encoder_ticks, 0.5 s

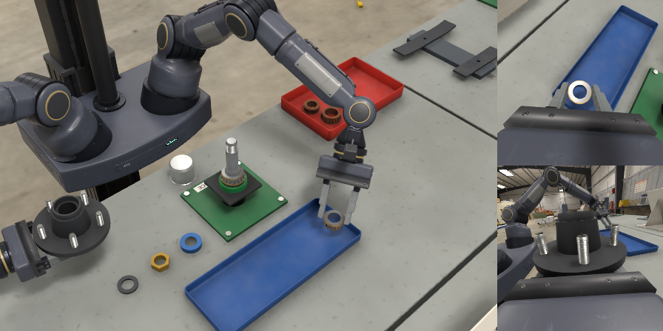R joints 70 44 32 92 35 90 46, 400 -315 112, 17 99 -1, 99 -17 -1, 77. L joints -14 58 -38 62 59 60 84, 686 139 67, 32 -56 -76, -86 -50 0, 46. Torso joints 494. Base. Camera 1170 -499 994, -55 45 -70, 64 76 -1
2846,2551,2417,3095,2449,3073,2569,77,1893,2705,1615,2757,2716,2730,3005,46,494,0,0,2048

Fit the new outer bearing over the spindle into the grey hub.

2815,2493,2450,3185,2512,3009,2575,67,1742,2518,1543,2930,2649,2739,3058,36,495,0,0,2048
